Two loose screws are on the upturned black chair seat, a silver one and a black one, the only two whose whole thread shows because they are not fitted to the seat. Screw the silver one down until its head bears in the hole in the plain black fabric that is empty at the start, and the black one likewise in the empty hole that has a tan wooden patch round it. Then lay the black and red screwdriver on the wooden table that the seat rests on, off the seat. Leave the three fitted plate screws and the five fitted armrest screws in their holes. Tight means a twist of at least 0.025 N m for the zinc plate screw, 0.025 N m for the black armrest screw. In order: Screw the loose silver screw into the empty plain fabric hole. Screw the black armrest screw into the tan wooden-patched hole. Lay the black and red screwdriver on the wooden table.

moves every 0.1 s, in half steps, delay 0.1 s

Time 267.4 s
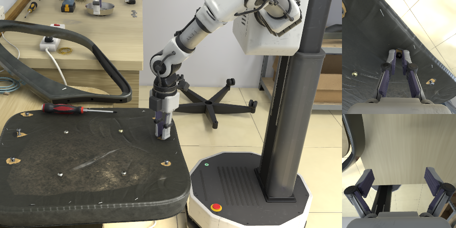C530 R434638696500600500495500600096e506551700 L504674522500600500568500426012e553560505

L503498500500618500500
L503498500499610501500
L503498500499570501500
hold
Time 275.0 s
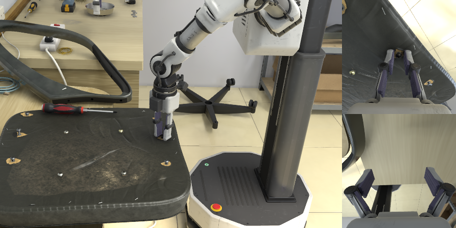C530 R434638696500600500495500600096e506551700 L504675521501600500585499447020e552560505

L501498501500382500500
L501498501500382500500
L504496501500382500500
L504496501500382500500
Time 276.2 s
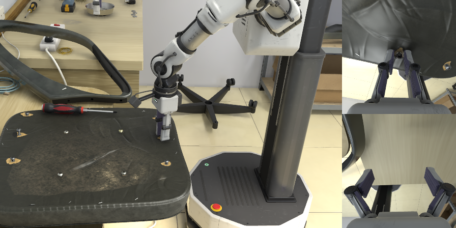C530 R434638696500600500495500600096e506551700 L504675521500600501450499586020e553561505

L501496501500382500500
L503496503500382500500
L503498503499382501500
L504498501499380501500
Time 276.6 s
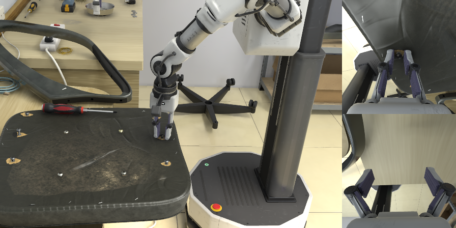C530 R434638696500600500495500600096e506551700 L504675522500600500401500516020e553560505

L503498500500380500500
L501498501501390501500
L501502501500432500500
L503504503500476500500
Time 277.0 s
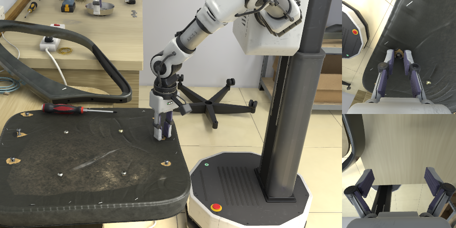C530 R434638696500600500495500600096e506551700 L504675521500600500424500435020e553560505

hold
hold
hold
L503496503
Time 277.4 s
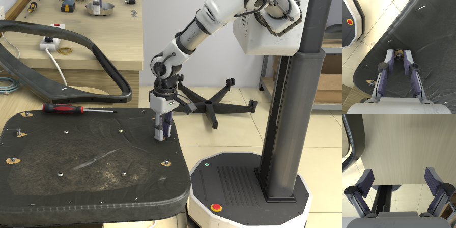C530 R434638696500600500495500600096e506551700 L504675522500600500432500427020e552560505

L503494503499508501488
L503494500499550501500
L503494500500594500500
L504494501500614500500
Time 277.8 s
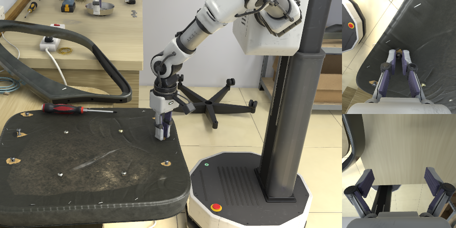C530 R433638696500600500495500600096e506551700 L504675522499600500421499438012e553560505

L503494503500620500500
L503494503500620500500
L503494503500618500500
L504494501499618501500
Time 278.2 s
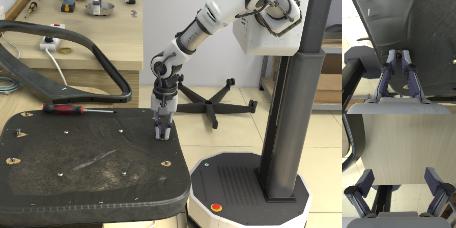C530 R434638696500600500495500600096e506551700 L504675522500600501402499520012e553561505

L504494501499620501500
L504494501499618499500
L503494503499618499500
L503494503500618500500
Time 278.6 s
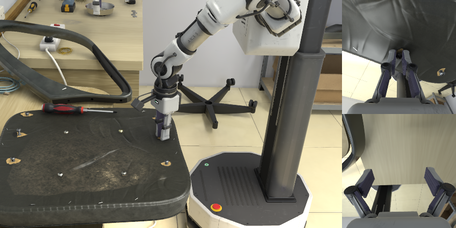C530 R434638696500600500495500600096e506551700 L504675522500600501454499589012e553561505

L503496503500618500500
L504496501499618501500
L504496501499618501500
L504496501500618500500
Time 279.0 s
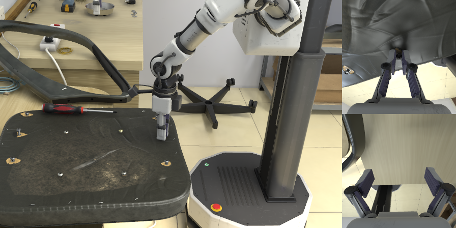C530 R434638696500600500495500600096e506551700 L504675522500600501540499592012e553561505

L503496503499618499500
L503496503497618500500
L503496503499620501500
L504496501500618500500
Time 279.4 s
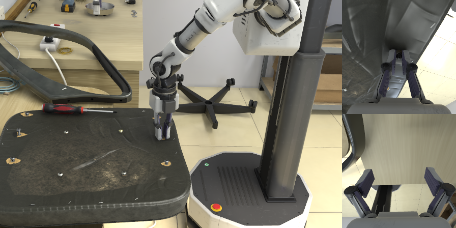C530 R434638696500600500495500600096e506551700 L504675522501600500596499527012e552560506

L504496501500618500500
L504496501500618500500
L504496501500618500500
L504496501500618500500
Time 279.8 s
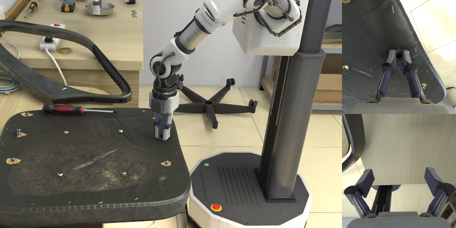C530 R433638696500600500495500600096e506551700 L504675522501600500582499443012e552560505

L504496501500618500500
L504496501500618500500
L504496501500610500500
L504496501500568500500
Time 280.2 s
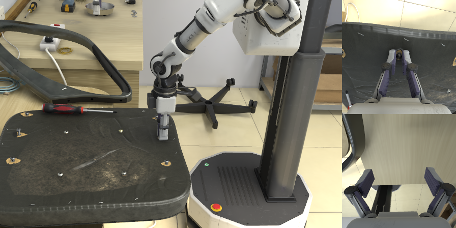C530 R433638696500600500495500600096e506551700 L504675522500600500507500400012e552560505

L504496501500524500500
hold
hold
L504496501500450500510
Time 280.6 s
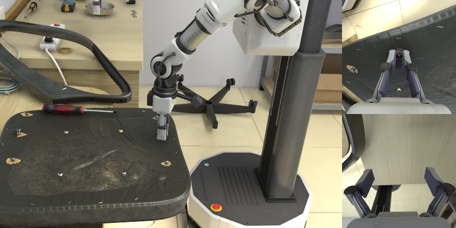C530 R433638696500600500495500600096e506551700 L504675522500600500477500403012e553560505

L504496501500402500508
L501496501500384500500
L501496501500382500500
L501498501500382500500
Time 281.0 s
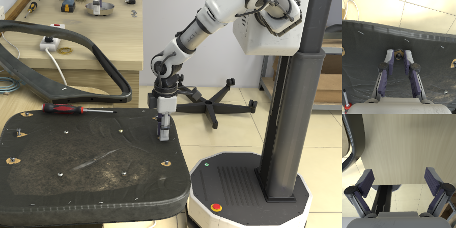C530 R434638696500600500495500600096e506551700 L504675522500600500533500406020e553560505

L503498503500380500500
L504498501500382500500
L504496501500382500500
L503496503500382500500
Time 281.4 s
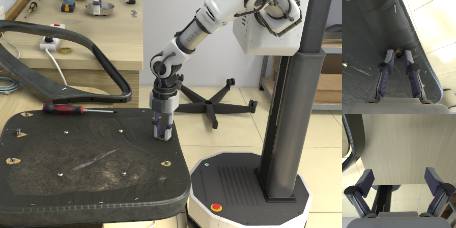C530 R434638696500600500495500600096e506551700 L504675522500600500594500467020e553560505

L503498503500382500500
L501498501500382500500
L501498501500382500500
L503498503500382500500
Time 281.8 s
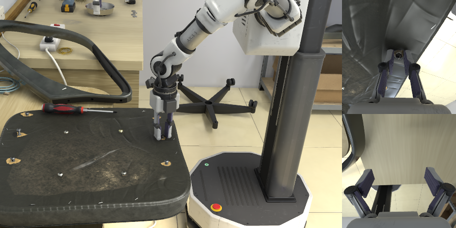C530 R434638696500600500495500600096e506551700 L504675522500600500586500552020e553560505

L504498501500382500500
L504498501500382500500
L501496501500382500500
L501496501500382500500
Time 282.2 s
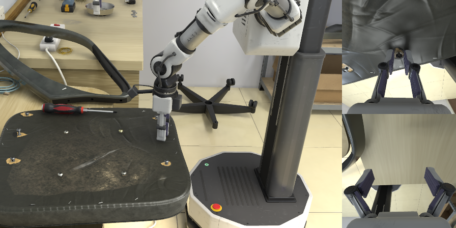C530 R434638696500600500495500600096e506551700 L504675522500600500514500599020e553560505

L503498503500382500500
L503498503501382501500
L504498501501384501500
L503498500500384500500
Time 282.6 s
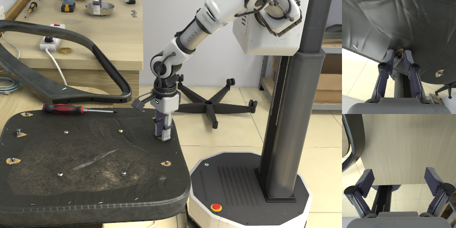C530 R434638696500600500495500600096e506551700 L504675522500600500432500573020e553560505

L501498501500382500500
L503498503500382500500
L503496503500382500500
L503496500500382500500
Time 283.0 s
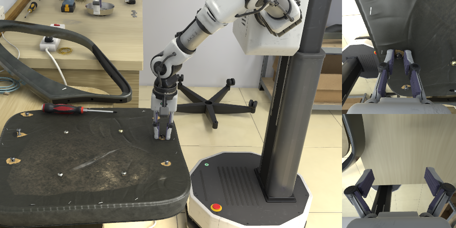C530 R434638696500600500495500600096e506551700 L504675522500600500400500494020e553560505

L503498500500392500500
L503498503500430500500
L503498503499474501500
hold
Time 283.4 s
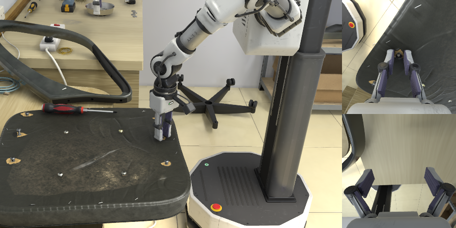C530 R434638696500600500495500600096e506551700 L504675521500600500430500429020e553560505

hold
L501498501500550500488
L501498501500600500500
L503498503500616500500
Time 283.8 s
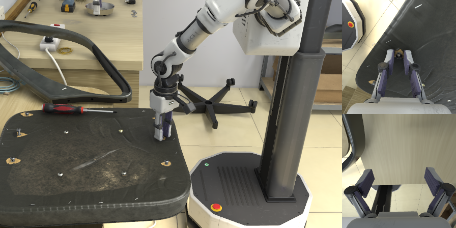C530 R434638696500600500495500600096e506551700 L504675522499600500422499438017e553560505

L503496503500618500500
L503496503500618500500
L503496503500620500496
L503496503499618501500
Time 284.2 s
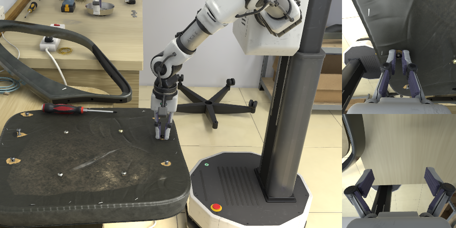C530 R433638696500600500495500600096e506551700 L504675522500600501402499521012e553561505

L504496501499618501500
L504496501500618500500
L503496503499618499500
L503496503499616499500
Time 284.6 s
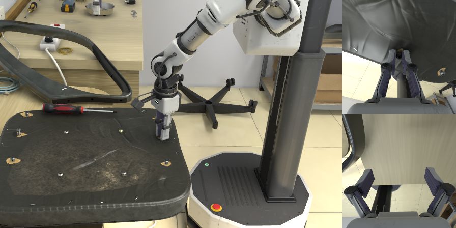C530 R433638696500600500495500600096e506551700 L504675522499600501455499589012e554561504

L503496503500618500500
L503496503500618500500
L504496501499618501500
L504496501499618501500
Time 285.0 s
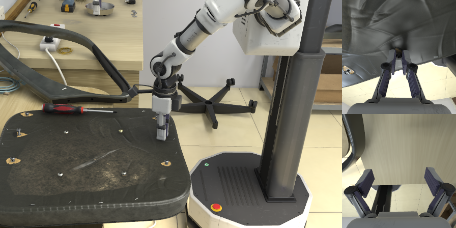C530 R434638696500600500495500600096e506551700 L504675522501600501540499592012e552560505

L504496501500618500500
L503496503500620500500
L503496503499618501500
L503496503499620501500
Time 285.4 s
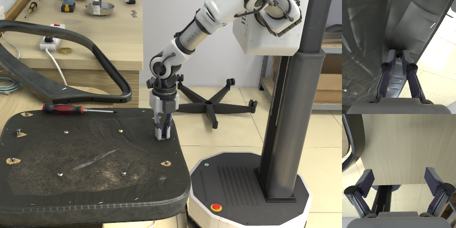C530 R434638696500600500495500600096e506551700 L504675522501600501596499527012e552560505

L504496501500618500500
L504496501500618500500
L504498501500618500500
L504498501499620501500
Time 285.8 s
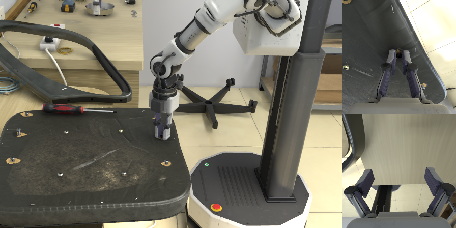C530 R433638696500600500495500600096e506551700 L504675522500600500582500443012e552560505

L504498501499618501500
L504496501499616499500
L504496501499610499500
L503496503500568500500
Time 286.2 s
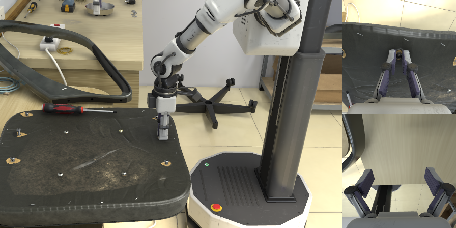C530 R434638696500600500495500600096e506551700 L504675522500600499507499400012e552560505

L504496501500526500500
hold
hold
L504496501500450500510
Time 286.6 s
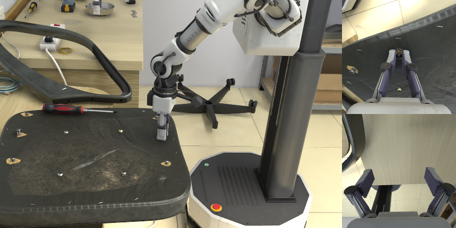C530 R434638696500600500495500600096e506551700 L504675522500600499476499403012e553560505

L504496501500400500508
L501496501500380500500
L501498501500382500500
L501498501500382500500
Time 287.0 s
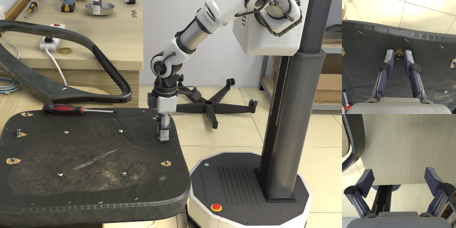C530 R434638696500600500495500600096e506551700 L504675522500600500534500406020e552560505

L503498503500382500500
L503498503500384500500
L503498503500382500500
L503498500500380500500
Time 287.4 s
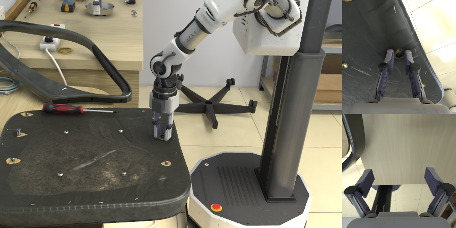C530 R434638696500600500495500600096e506551700 L504675522501600500594500466020e552560505

L503498500500382500500
L503496503500382500500
L503496503500382500500
L503498503500384500500
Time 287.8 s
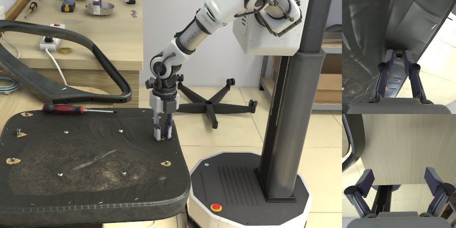C530 R434638696500600500495500600096e506551700 L504675522500600501585499552020e552560505

L503498503500382500500
L503498503500380500500
L503498500500382500500
L503498500500384500500
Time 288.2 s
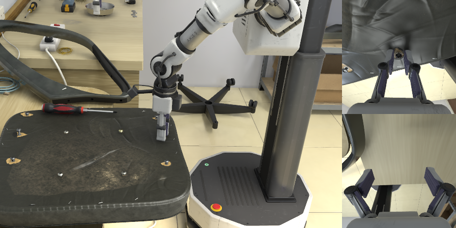C530 R434638696500600500495500600096e506551700 L504675522500600500514500599020e553560505

L503496503500384500500
L503496503500382500500
L501498501500382500500
L503498500500382500500
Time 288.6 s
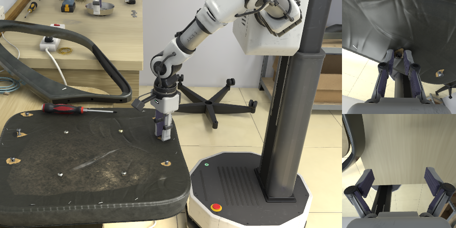C530 R434638696500600500495500600096e506551700 L504675522500600500432500574020e553560505

L504498501500382500500
L503498503500382503500
L503498503499382501500
L501496501500382500500
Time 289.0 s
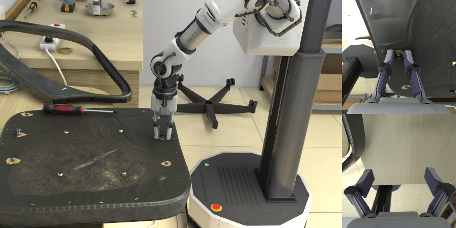C530 R434638696500600500495500600096e506551700 L504675522500600500400500494020e553561505

L501496501500388500500
L501498501500430500500
L504498501500476500500
hold
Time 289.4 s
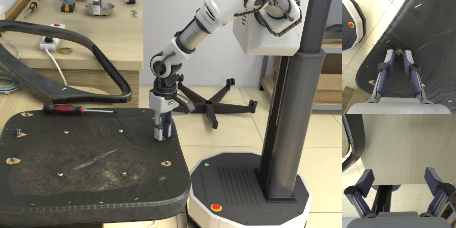C530 R434638696500600500495500600096e506551700 L504675522500600500430500429020e552560505

hold
L503498503499550501487
L501498501500598500500
L501498501500616500500
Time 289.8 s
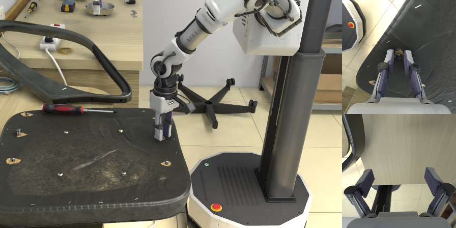C530 R434638696500600500495500600096e506551700 L504675522500600499421499438019e553560505

L503498503500618500500
L503498503500618500500
L503498503500618500500
L503498503500618500504
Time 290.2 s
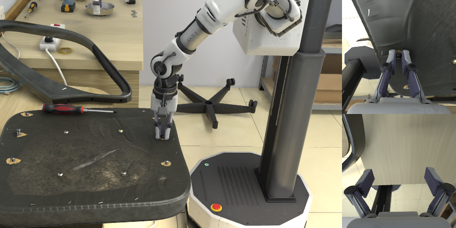C530 R434638696500600500495500600096e506551700 L504675522500600500402500521012e553560505

L503498503500618500500
L503498503500618500500
L503498503500618500500
L504498501500618500500
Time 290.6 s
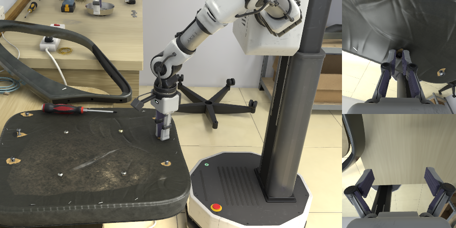C530 R434638696500600500495500600096e506551700 L504675522500600501454499589012e553561505

L504498501500620500500
L503498503500618500500
L503498503499618501500
L503498503499620501500
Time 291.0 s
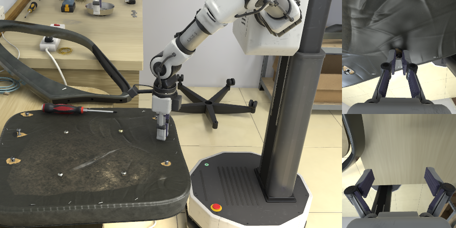C530 R434638696500600500495500600096e506551700 L504675522500600501539499592012e553561505

L504498501500618500500
L504498501499618499500
L504498501499616501500
L504498501500618500500
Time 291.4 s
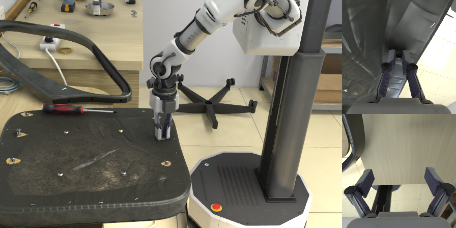C530 R433638696500600500495500600096e506551700 L504675522501600500596499527012e552560505

L504498501500618500500
L503498503500618500500
L503498503500618500500
L504498501499618501500
